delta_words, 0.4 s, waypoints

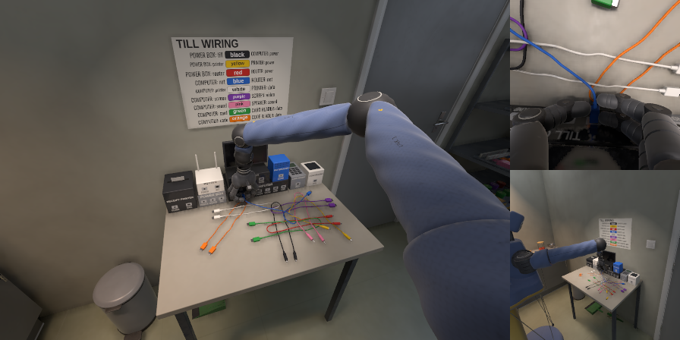R -56 664 782, -4 99 13, -96 0 -29, 9, tips 0 -18 158, 15 12 159, -15 17 160. Base. Head -17 32. Camera 1497, 0 54 84, 100 0 0

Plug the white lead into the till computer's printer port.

R right 3 up 31 near 31 ccw 5 open 11t500495501i500509501m500505500 B500500500
